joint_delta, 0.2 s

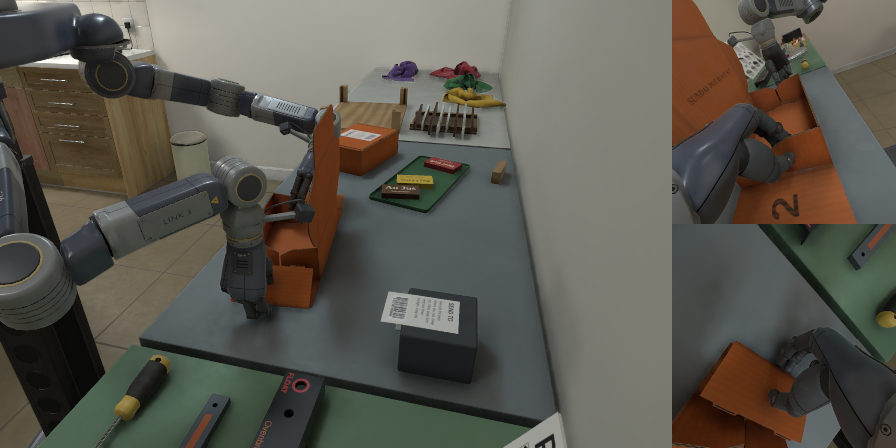R joints 43 65 -81 88 65 -97 136, 494 -172 26, 5 59 -80, -8 -80 -59, 33, tips 15 22 124, 23 71 125, 6 70 125, -10 40 66, -22 39 59. L joints 38 70 -88 50 133 -84 -79, 507 138 48, -28 -35 -89, -7 94 -34, 0, tips 16 -41 123, 26 -52 125, 7 -53 127, -10 -43 56, -22 -41 51. Torso joints 572. Base. Camera 666 -838 539, -6 87 -48, 100 6 -1

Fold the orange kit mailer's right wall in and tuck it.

R496492512496510509496501t500500500i500501500m500503500r500500499l500500500 L490491495479497496496500t502474488i494514494m498517489r500500500l500500500 T499 B500500500
